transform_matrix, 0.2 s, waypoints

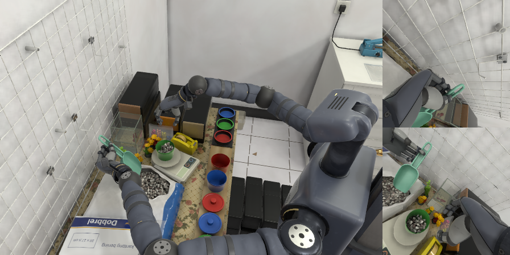R 678 -113 188, 4 4 -100, 93 37 5, 44, tips 15 18 124, 24 76 125, 6 76 125, -10 40 66, -22 39 60. L 772 141 216, 57 -82 6, -71 -45 53, 0, tips 15 -38 124, 23 -52 125, 4 -50 126, -12 -48 121, -27 -48 109. Base. Camera 125 691 1044, 36 -65 -67, -86 -50 3
right matrix: -0.369 0.929 0.042 0.678 0.929 0.367 0.039 -0.113 0.021 0.054 -0.998 0.188; gripper: 0.044; thumb: 0.015 0.018 0.124; index: 0.024 0.076 0.125; middle: 0.006 0.076 0.125; ring: -0.010 0.040 0.066; little: -0.022 0.039 0.060
left matrix: 0.411 -0.713 0.568 0.772 0.347 -0.453 -0.821 0.141 0.843 0.535 0.061 0.216; gripper: 0.000; thumb: 0.015 -0.038 0.124; index: 0.023 -0.052 0.125; middle: 0.004 -0.050 0.126; ring: -0.012 -0.048 0.121; little: -0.027 -0.048 0.109
base: 0.000 0.000 0.000

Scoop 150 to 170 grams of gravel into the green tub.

right matrix: -0.369 0.929 0.042 0.677 0.929 0.367 0.039 -0.113 0.021 0.054 -0.998 0.188; thumb: 0.015 0.017 0.124; index: 0.023 0.076 0.125; middle: 0.006 0.077 0.125; ring: -0.010 0.040 0.067; little: -0.021 0.039 0.060
left matrix: 0.385 -0.762 0.520 0.767 0.307 -0.426 -0.851 0.142 0.870 0.487 0.070 0.190; thumb: 0.015 -0.068 0.109; index: 0.020 -0.038 0.119; middle: 0.004 -0.044 0.122; ring: -0.011 -0.042 0.118; little: -0.026 -0.047 0.108
